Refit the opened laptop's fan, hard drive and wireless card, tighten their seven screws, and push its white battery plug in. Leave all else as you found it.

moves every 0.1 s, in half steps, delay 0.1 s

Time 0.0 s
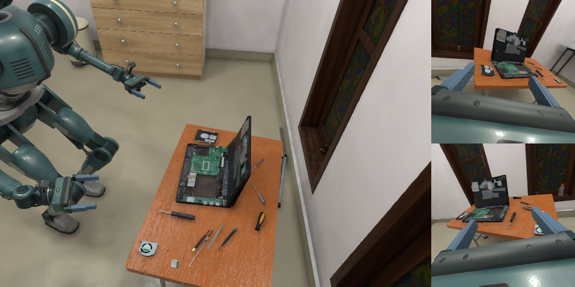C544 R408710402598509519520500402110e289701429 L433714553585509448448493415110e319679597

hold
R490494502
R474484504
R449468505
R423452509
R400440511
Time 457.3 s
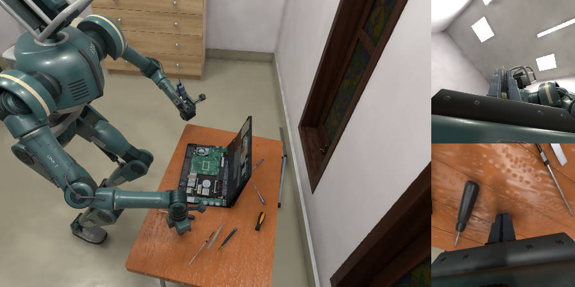C544 R477762393500600500547500412003e403690386 L472667502490406467438480576009e429692571

hold
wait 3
R498498499
R498490499
R500472500
R501450503
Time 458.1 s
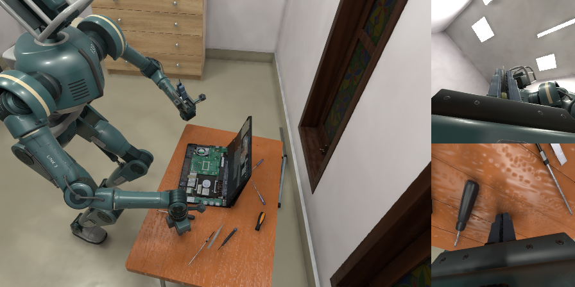C544 R477761393500600500547500412003e403690385 L472667502490406467438480576009e429692571

R507426510503500497500
R512408521505498494500e495492482
R519394535509496489500e498492486
R522388552514496484500e503490493
R526382563517494482500e509488495
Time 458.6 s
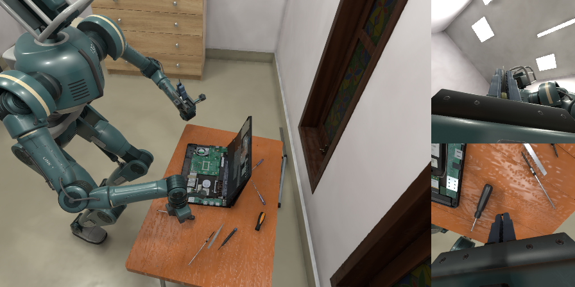C544 R480738399507600505549501413003e402687380 L472667502490406467438480576009e429692571

R524384568517492482500e517488501
R519382570517492486500e523486506
R511382571517492488500e530482512
R504380572516490490500e535468501
R498382572514490493500e539450487
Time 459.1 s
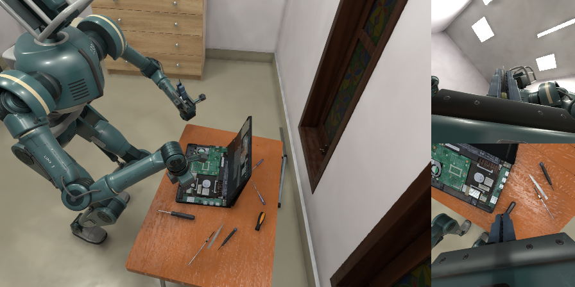C544 R484707417520596521555506417003e408683381 L472667502490406467438480576009e429692571

R492380571512490497500e544428476
R486384568511490501500e546412472 L501500498
R482384569510490502500e545398474 L503504484
R475384570508492506500e546396490 L510510465499498497500
R472388566505494509500e542392499 L517516433
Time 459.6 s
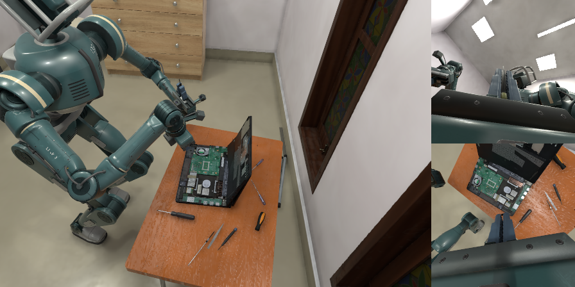C544 R481676435519593531562513423003e420659376 L472668500490406467438480576009e430693568

R469396563504496511500e538394509 L521522406499496497500
R473426554501498512500e528418515 L520522384
R479458545502500510500e519442515 L519518372
R491496533 L514512374501500503500
R498520523501500503500 L509508385503502503500
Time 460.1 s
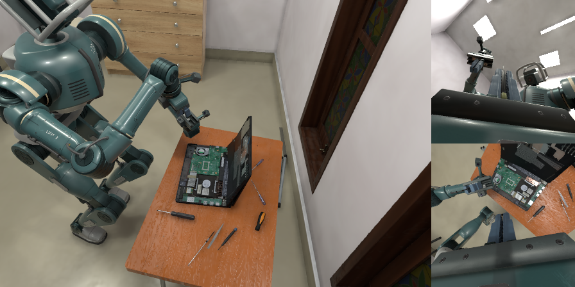C544 R474657449511594533562519424003e427641379 L477673473489406469436483575009e437699541

R502528514 L506504415
R503522508 L503502446
L499500473502500501500
hold
R500500500
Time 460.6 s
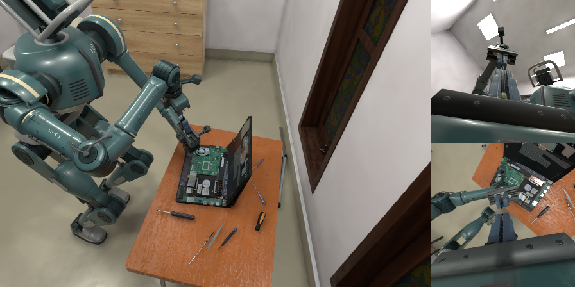C544 R474662452510594533562520424003e427643380 L478674456490406467437481575009e439699529

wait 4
R501500498
hold
hold
hold
B500500497
B499499488
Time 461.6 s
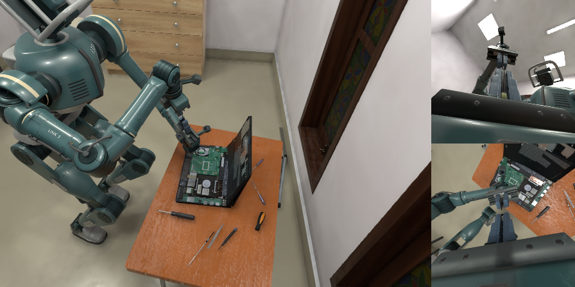C544 R474662452510594533562520424003e427643379 L478674456490406467437480575009e439699529

B499498474
R498500499 B498496460
B498495448
B497495438
B496495430
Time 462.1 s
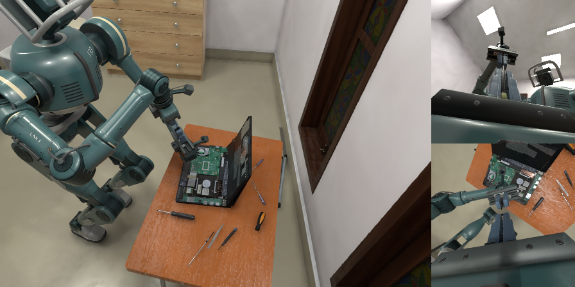C544 R467662434515594531550520416003e409643370 L471674438485406469450480584009e444699516

B496494426
L500500500 B496493423
B496493423
B496494423
B496494428
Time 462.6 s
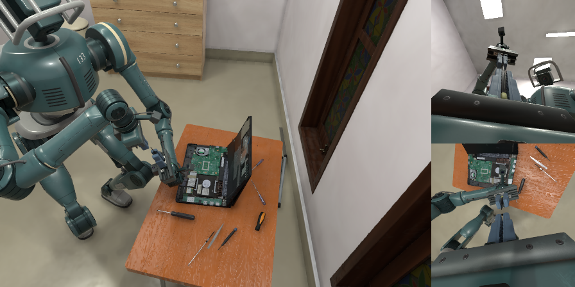C544 R448662406523594526525520405003e374643360 L453674409477406475475481595009e448699491

B497495436
B498496447
B498497459
B499497471
B499498485
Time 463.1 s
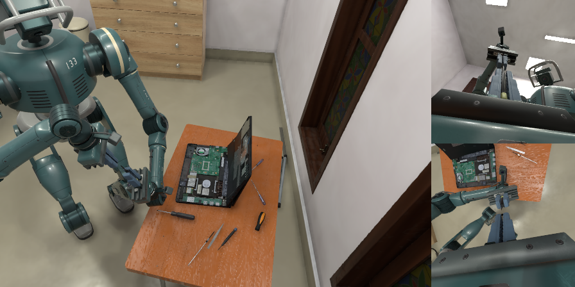C544 R431662391527594521507520402003e351643359 L437674393473406479492481598009e447699475

hold
hold
hold
hold
hold
R502502501
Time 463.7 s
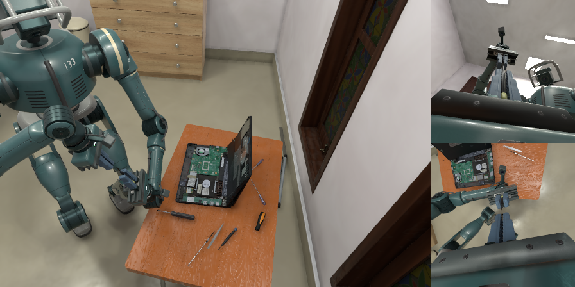C544 R431662390527594521507520402003e350643359 L436674392473406479493480598009e447699474

R505504502
R507508503
R507510503
R505508502
R504506502
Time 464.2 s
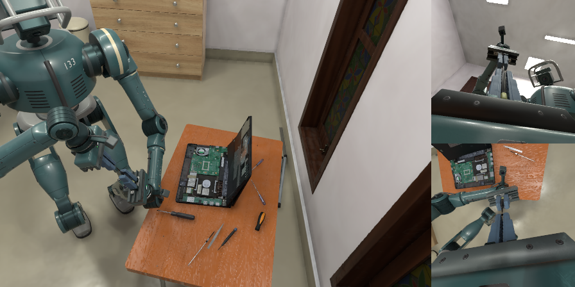C544 R432664391527594521507520402003e351644360 L436674392473406479493480598009e447699474

hold
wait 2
R500500500
R500502500
hold
R500502500
